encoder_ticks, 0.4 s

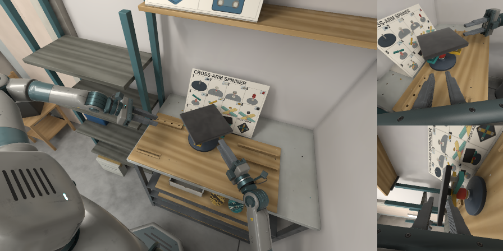R joints 10 38 -11 125 -98 34 60, 592 -153 164, 62 78 0, 0 0 -100, 34. L joints 113 68 -120 134 -112 24 25, 550 173 190, 49 -67 -56, -81 -59 0, 28. Torso joints 694. Camera 119 -234 851, 56 29 -77, 48 -88 2
2159,2484,1928,3469,928,2434,2727,34,3328,2826,685,3578,779,2319,2333,28,694

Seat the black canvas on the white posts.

2124,2548,1997,3515,994,2440,2742,34,3328,2825,685,3576,779,2320,2334,28,694
